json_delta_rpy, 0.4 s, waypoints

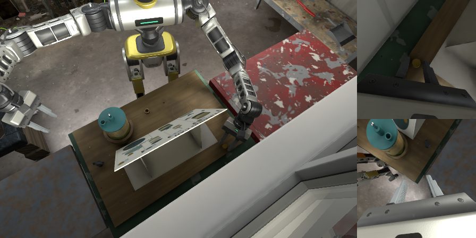R 473 -420 1120, 14 31 -94, 91 -41 0, 50. L 633 242 937, 39 -42 -82, -74 -67 0, 35. Base. Camera 835 -42 1793, -39 11 -91, 20 98 3

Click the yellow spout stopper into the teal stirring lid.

{"right": {"position": {"x": -0.3, "y": -0.2, "z": -0.3}}, "left": {"position": {"x": -0.2, "y": -0.3, "z": -0.4}, "grip": 0.00}}
